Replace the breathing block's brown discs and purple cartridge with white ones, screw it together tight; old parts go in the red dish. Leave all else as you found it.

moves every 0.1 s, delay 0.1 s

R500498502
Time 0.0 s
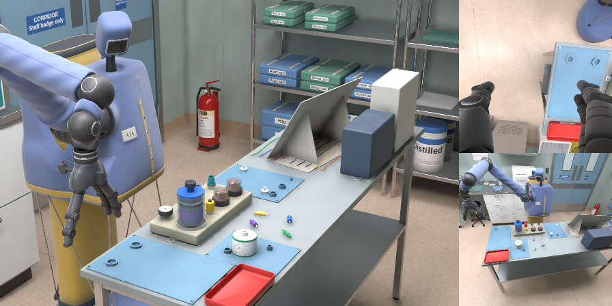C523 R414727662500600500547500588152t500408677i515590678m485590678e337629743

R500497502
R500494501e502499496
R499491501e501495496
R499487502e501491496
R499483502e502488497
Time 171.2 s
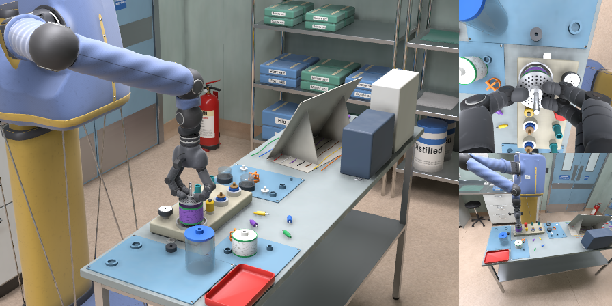C523 R473748744500600499413500549019t500478658i515520660m485520660e394617687

Rt500503500i500495500m500495500
Rt500503500i500495500m500495500
Rt500499500i500501500m500495500
Ri500501500m500499500
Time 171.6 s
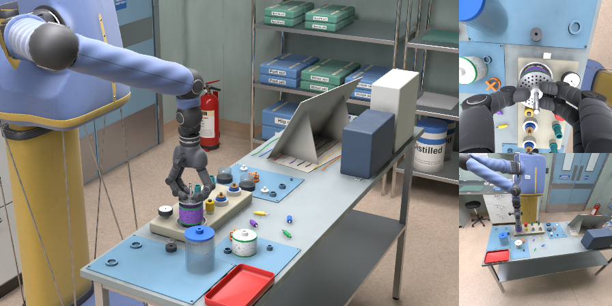C523 R473748744500600499413501549012t500480659i515515660m485514660e394617687

Rt500502499i500498499m500500499
Rt500505498i500496498m500498498
hold
Ri500496499
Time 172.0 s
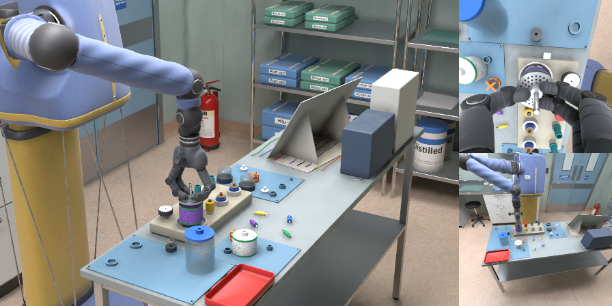C523 R473748744500600499413501549012t500481658i515516660m485513659e394617687

hold
hold
R500487501i500495498
R500475501
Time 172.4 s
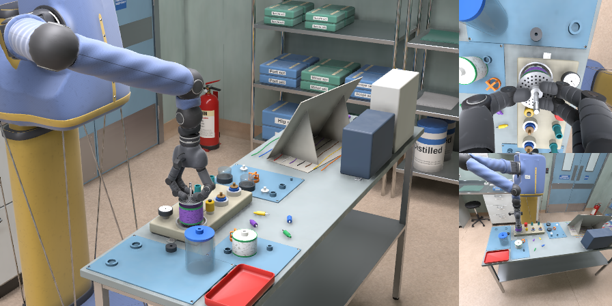C523 R473748744500600499413500549011t500481658i515515660m485513659e394617687

R500465501
R499462501e489480500
R498462500t500504499m500497500e489479501
R495466497i500495497e486482499
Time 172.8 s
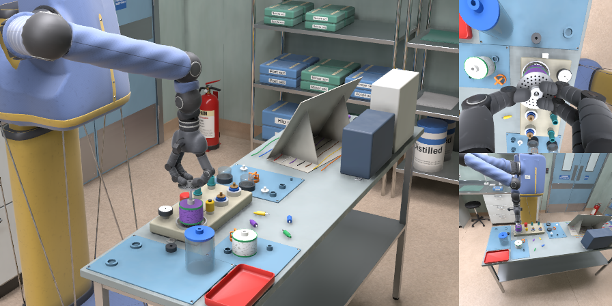C523 R473734743501600499413501549011t500481658i515515660m485513659e391610687

R485479488i500494497e477493494
R475492479t500505498m500497499e466501489
R467506473m500497498e460509486
R466515471t500506498i500493497m500496498e459515485
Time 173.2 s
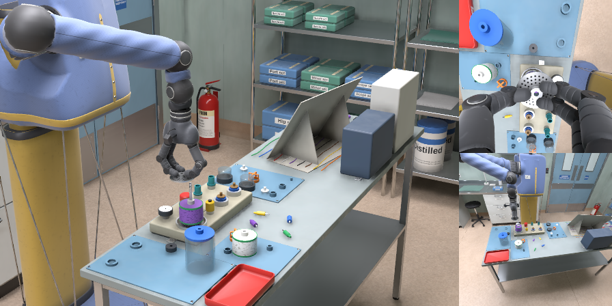C523 R466728737501600499413501549010t500481658i515515660m485512660e381605684

R467527472e463522486
R468537474e465526487
R468543474t500504498i500494497m500497499e468529489
R468543473i500493496e466528490
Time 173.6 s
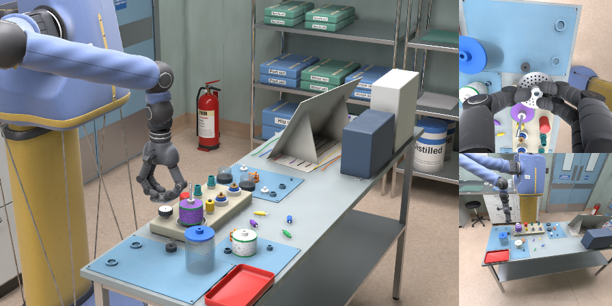C523 R452741724500600500413500549010t500482659i515515661m485512660e366613679

R467543473t500505498e464527491
R468543474499501499500m500496498e466527493
R471545476i500492496e473526495
R477545481
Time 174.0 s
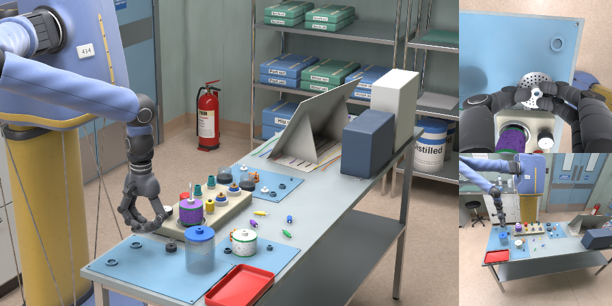C523 R439760712500600499413501550010t500482659i515515661m485512660e352624675

R487539489e487529497
R495530496e494529498
R498519501e496525499
R499510502
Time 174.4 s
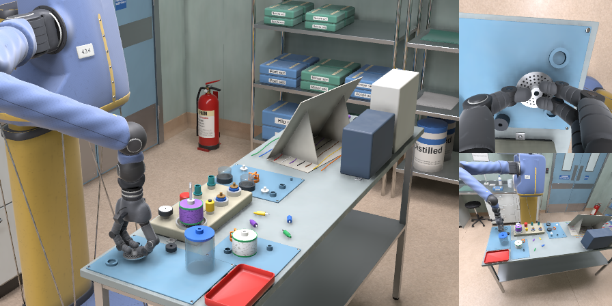C523 R434775708500600499413500550009t500482659i515515661m485512660e347635674

R499503502
hold
hold
Rt500505498i500495498m500498499
Rt500502499i500498499m500499499
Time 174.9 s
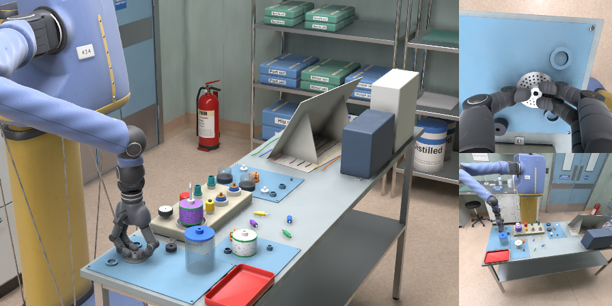C523 R434777708500600499413501550010t500481659i515514660m485512660e347638674

Rt500499500i500501500m500501500
Rt500498500i500502500m500502500
Rt500496500i500504500m500504500
Rt500495500i500505500m500505500
Rt500491500i500509500m500512500
Rt500492500i500507500m500509500
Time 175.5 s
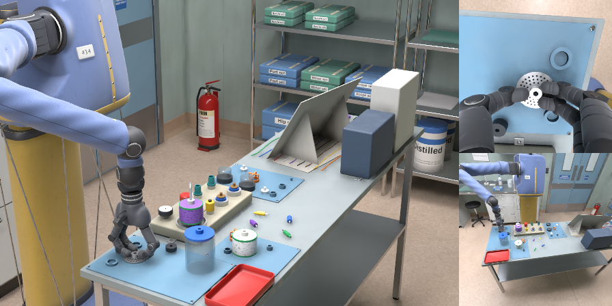C523 R434777708500600499413501550018t500477659i515519660m485516660e346638674

Rt500493500
Rt500497500
R500497501t500501500
R500490501t500500499
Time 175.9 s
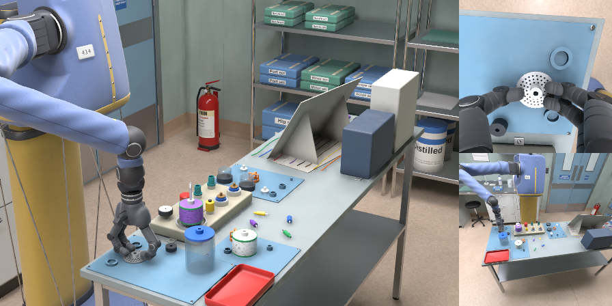C523 R434777708501600499413501550032t500469659i515524660m485524660e347638674

R500484501t500504500
R500486502
hold
Rt500502500
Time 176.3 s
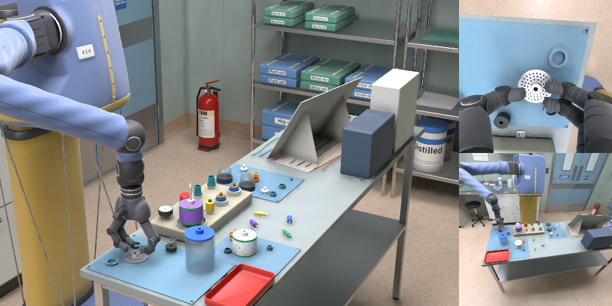C523 R434773708501600499413501550029t500473659i515524660m485524660e345637674

hold
R500497501t500498500i500503500m500503500
R501487503
R504475506i500502500
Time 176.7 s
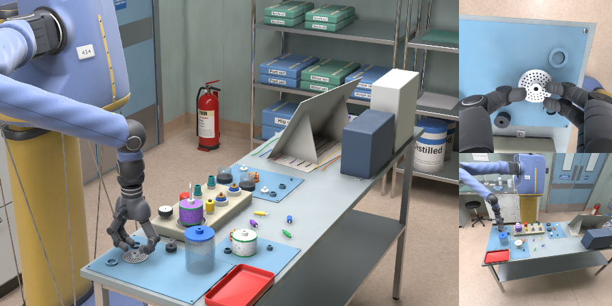C523 R434772708500600499413501550030t500473659i515526660m485525660e345636674

R511463514
R518457522
R524454528
R527454531e530476504
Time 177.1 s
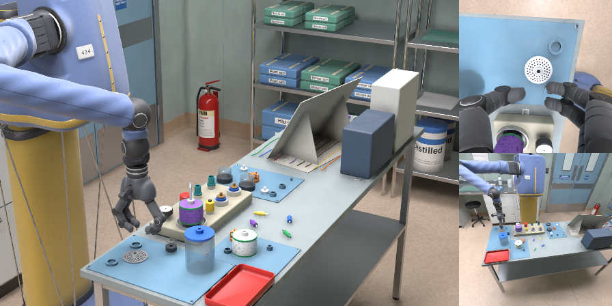C523 R440757714501600499413502550033t500472659i515527660m485527660e347631674

R527454531
R526454531
R524457530
R524461529e530477509
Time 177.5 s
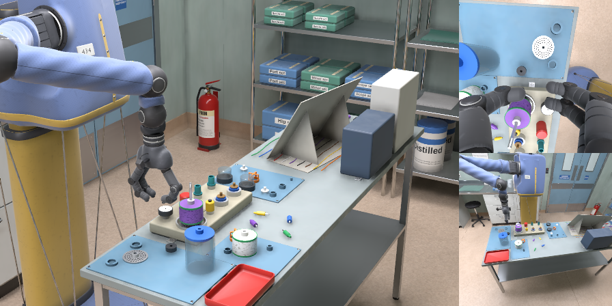C523 R450739727501600498413502550033t500472659i515527660m485527660e360621676

R524474529e533469512
R526485530e538473514
R531493536e546485516
R536497542e551494517
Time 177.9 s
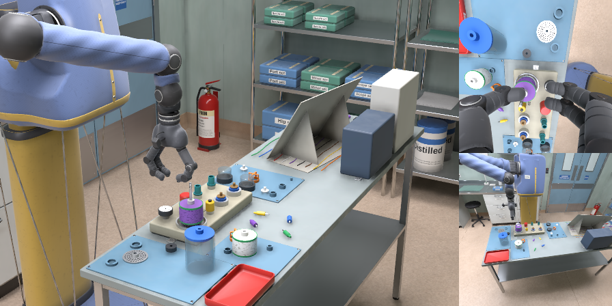C523 R461729739501600498413501550033t500472659i515527660m485527660e375610682

R539499546501499500500e554498520
R538500545e552501521
R533503540e545505519
R527508533e537506517
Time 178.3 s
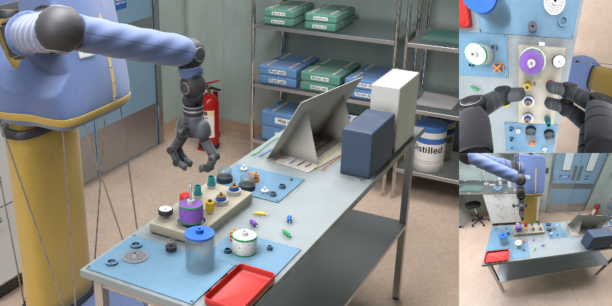C523 R477730757500600499413500549033t500472659i515527660m485527660e398607691

R524519530
R524529530
R526536531
R526538530
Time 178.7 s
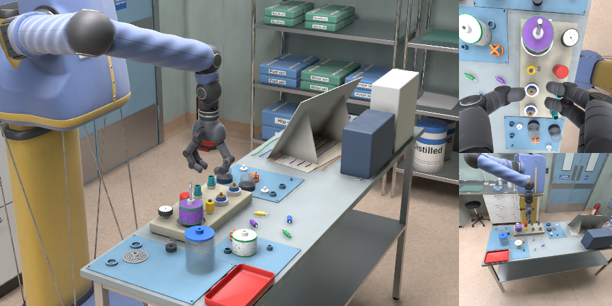C523 R487739769500600499413500549033t500472659i515527660m485527660e415611699

R520535524
R511528516e519519511
R504516508e508511504
R500506503
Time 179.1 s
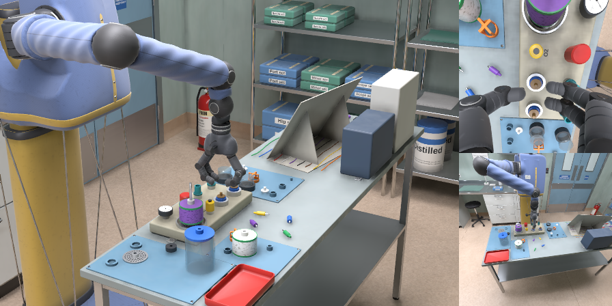C523 R495753778500600499413500549033t500472659i515527660m485527660e428621706

hold
hold
hold
R501509501
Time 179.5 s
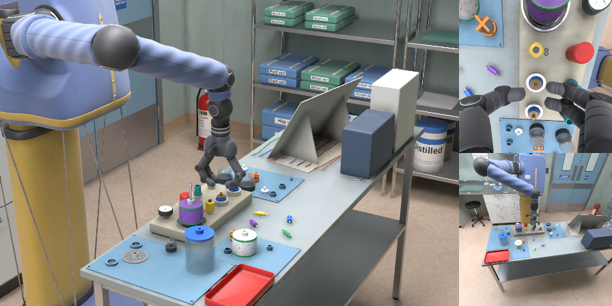C523 R495754778501600500413501549033t500472659i515527660m485527660e428623706

R501519501
R500524501
R499520501
R499511502
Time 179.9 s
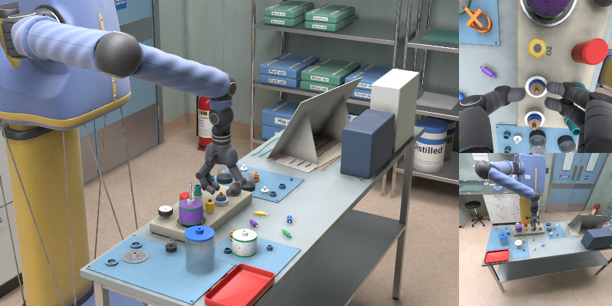C523 R495761778500600500413501549033t500472659i515527660m485527660e430627707

R499503502
hold
hold
R500500501
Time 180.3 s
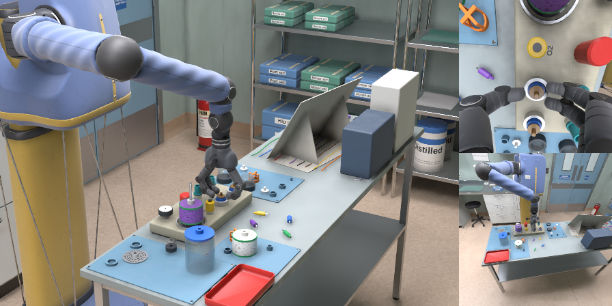C523 R495764778501600499413501549033t500472659i515527660m485527660e430630707

R500503501
R499504501
R499505502
R500504502
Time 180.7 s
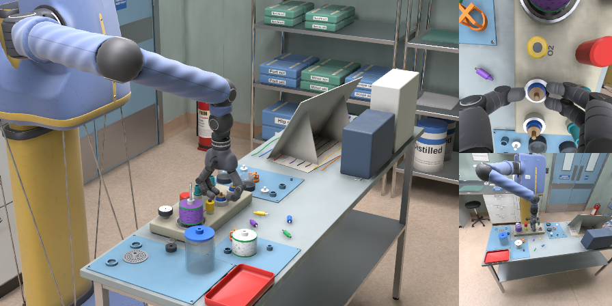C523 R495765778501600499413501549033t500472659i515527660m485527660e430631707

R500505502
R499498501
R499498501i500501501m500500501
hold
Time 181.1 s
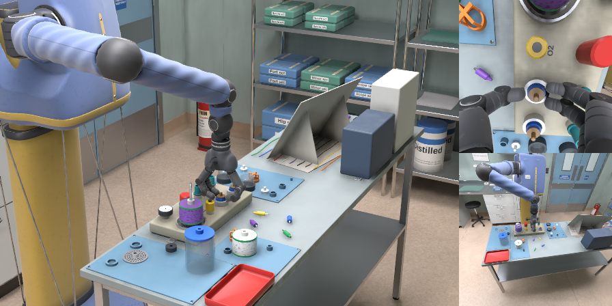C523 R495765778501600499413501549033t500471658i515527660m485527660e430631707

hold
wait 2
R500494502
R500490502
R500491502
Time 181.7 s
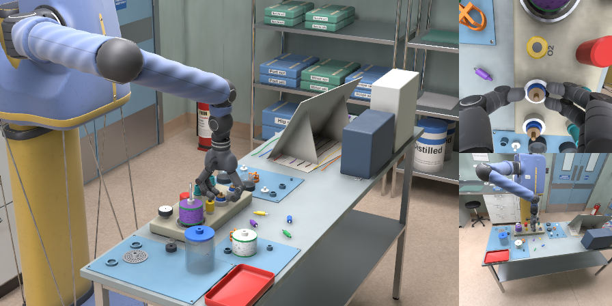C523 R495765778501600500413501549033t500471659i515527660m485527660e430631707

hold
hold
hold
Rt500505500i500495500m500495500
hold
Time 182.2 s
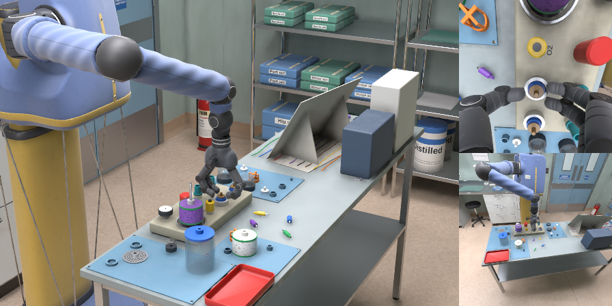C523 R495763778501600500413501549033t500471659i515527660m485527660e430630707

Rt500505500i500495500m500495500
Rt500503500i500495500m500495500
Rt500502500i500495500m500495500
Rt500502500i500495500m500495500
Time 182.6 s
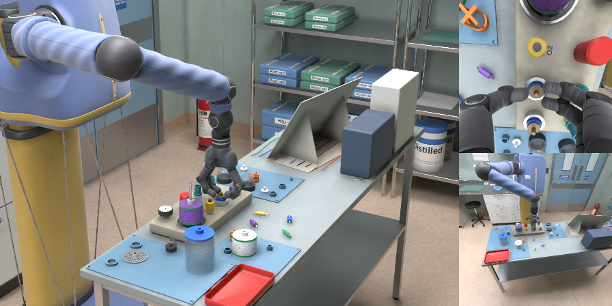C523 R495763778501600500413501549021t500477659i515521660m485521660e430630707

Rt500503500i500495500m500495500
Rt500504500i500495500m500495500
Rt500504500i500499500m500495500
R500498501t500500499m500499499
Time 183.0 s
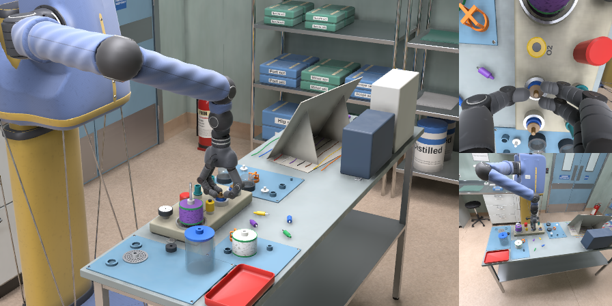C523 R495763778501600500413501549015t500479659i515517661m485516661e430630707

Rt500501498i500498498m500498498
hold
Rt500501499
hold
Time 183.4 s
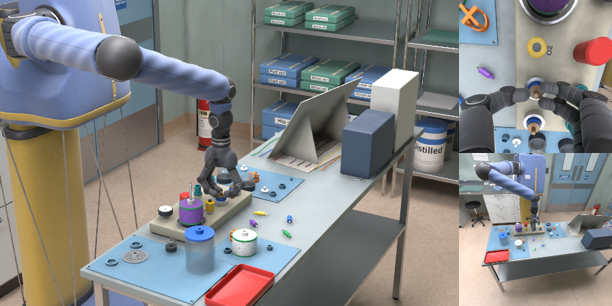C523 R495763778501600500413501549014t500480658i515517660m485516660e430630707

hold
R500487501t500502499
R500475501
R500466498500503500500i500497499m500498499
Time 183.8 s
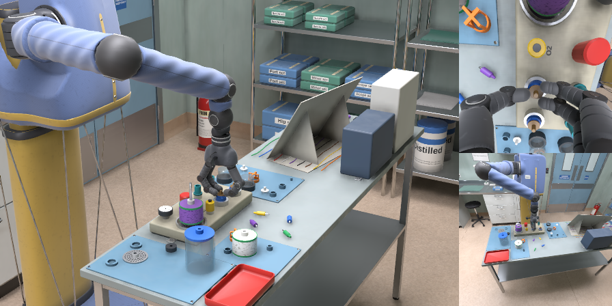C523 R495760778501600500413501549014t500480658i515517660m485516660e430629707

R500466493500507501500e491480496
R504474478500512501500
R506486472499512500500t500503499
R503495481500507500500
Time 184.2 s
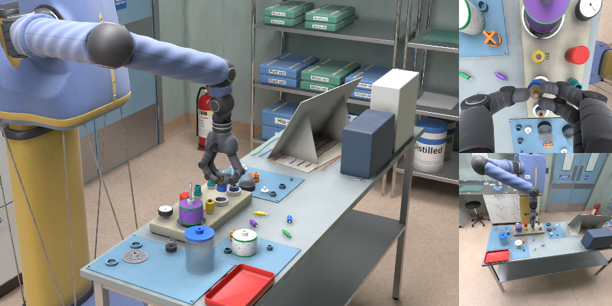C523 R496748772500600499420501560014t500480658i515516660m485516660e425621704

R501498496500502500500
Ri500497499m500497499
R500498502
hold
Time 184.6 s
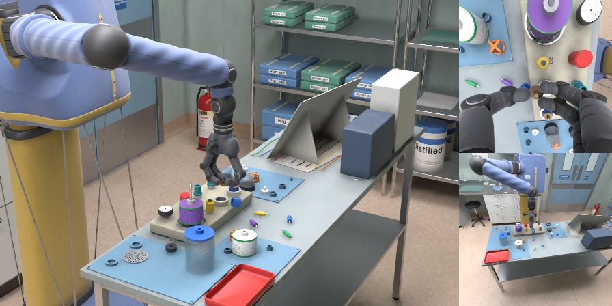C523 R497748769500600500422501562013t500480658i515516660m485515660e423621702

hold
hold
hold
hold
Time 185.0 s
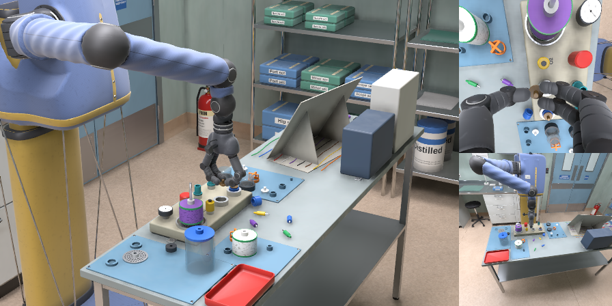C523 R497748768500600499422501562013t500480658i515515660m485515660e423621702

hold
R499499502
R500499496500502500500
R502499485500506500500
R505498471500511500500
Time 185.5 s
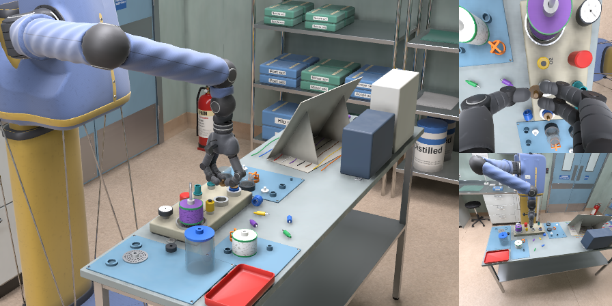C523 R497748768500600499422501563013t500480658i515515660m485515660e422621702

R507498457500516500500
R509498448500520500500
R510498443500522500500e480504487
R511497442499522500500e483504489
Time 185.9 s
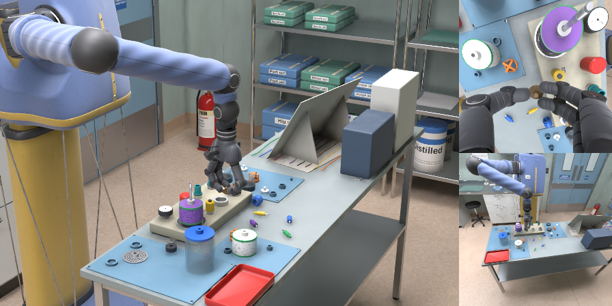C523 R500748751500600500437500578013t500480658i515515660m485515660e415623697

R510497442499522500500e484504490
R510498443499522499500e489506493
R510498442499522499500
R511497442499522500500
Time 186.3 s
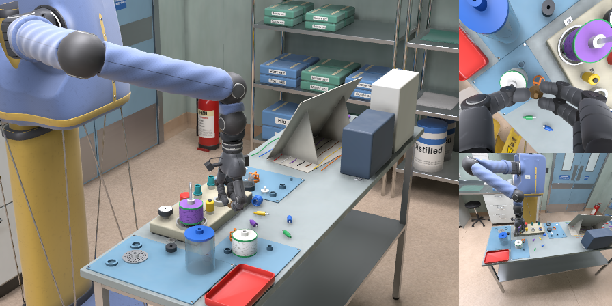C523 R504747727500600500465500594013t500480658i515515660m485515660e409624693

R510497441499522500500
R510500442499522500500
R509507444498522499500
R510514446498522499500e510515504
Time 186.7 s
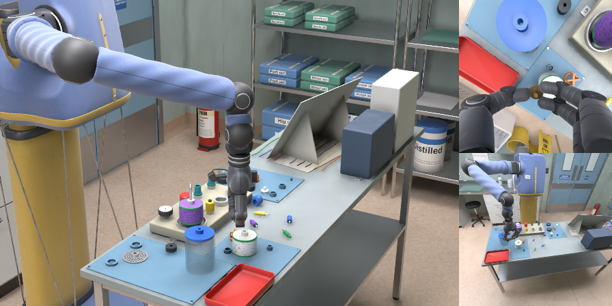C523 R509747702500600501497499600013t500480658i515515660m485515660e406627691

R509521448498522500500
R509526450499522500500
R508530452499521500500
R507530459499519499500
